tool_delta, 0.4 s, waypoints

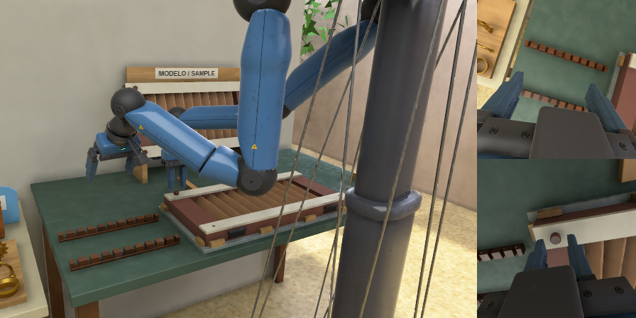R -181 475 1216, 0 100 0, 84 0 55, 32. L -313 343 947, -34 85 40, 76 0 65, 94. Base. Camera 558, 2 30 96, 100 -5 0

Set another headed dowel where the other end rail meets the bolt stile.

R476646482500500500500 L500500500 B500500500
